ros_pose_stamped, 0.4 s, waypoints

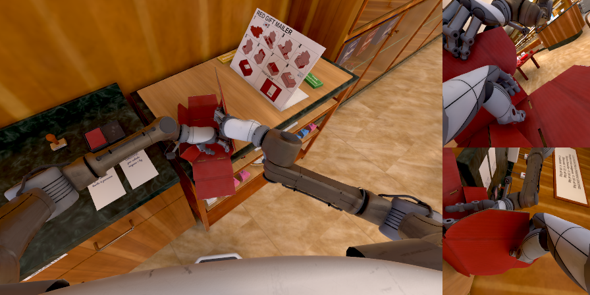R 586 -68 204, 93 14 -33, -6 97 23, 0, tips 17 41 134, 20 53 134, 6 60 136, -11 68 131. L 553 -41 48, 0 -45 -89, 1 89 -45, 45, tips 14 -20 134, 25 -81 135, 7 -81 135, -11 -80 131. Base. Head -6 56. Camera 124 -7 713, 55 -5 -83, -10 -100 0
right_pose: {position: {x: 0.5856, y: -0.0681, z: 0.2043}, orientation: {x: 0.040, y: 0.813, z: 0.114, w: 0.569}}
right_gripper: {position: 0.0000}
right_thumb: {thumb_x: 0.0170, thumb_y: 0.0411, thumb_z: 0.1344}
right_index: {index_x: 0.0199, index_y: 0.0535, index_z: 0.1341}
right_middle: {middle_x: 0.0063, middle_y: 0.0600, middle_z: 0.1359}
right_ring: {ring_x: -0.0108, ring_y: 0.0679, ring_z: 0.1307}
left_pose: {position: {x: 0.5533, y: -0.0406, z: 0.0485}, orientation: {x: 0.004, y: 0.973, z: -0.232, w: 0.002}}
left_gripper: {position: 0.0447}
left_thumb: {thumb_x: 0.0136, thumb_y: -0.0203, thumb_z: 0.1341}
left_index: {index_x: 0.0247, index_y: -0.0811, index_z: 0.1352}
left_middle: {middle_x: 0.0067, middle_y: -0.0812, middle_z: 0.1350}
left_ring: {ring_x: -0.0114, ring_y: -0.0800, ring_z: 0.1309}
base: {forward: 0.0000, left: 0.0000, turn_left: 0.000}
head: {pan: -0.097, tilt: 0.979}

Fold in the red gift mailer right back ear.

right_pose: {position: {x: 0.5862, y: -0.0677, z: 0.1989}, orientation: {x: 0.048, y: 0.814, z: 0.124, w: 0.565}}
right_gripper: {position: 0.0002}
right_thumb: {thumb_x: 0.0280, thumb_y: 0.0843, thumb_z: 0.1103}
right_index: {index_x: 0.0210, index_y: 0.0400, index_z: 0.1280}
right_middle: {middle_x: 0.0056, middle_y: 0.0473, middle_z: 0.1299}
right_ring: {ring_x: -0.0113, ring_y: 0.0529, ring_z: 0.1237}
left_pose: {position: {x: 0.6050, y: -0.0268, z: 0.0481}, orientation: {x: 0.002, y: 0.977, z: -0.214, w: 0.000}}
left_thumb: {thumb_x: 0.0139, thumb_y: -0.0201, thumb_z: 0.1341}
left_middle: {middle_x: 0.0066, middle_y: -0.0815, middle_z: 0.1350}
left_ring: {ring_x: -0.0116, ring_y: -0.0817, ring_z: 0.1308}
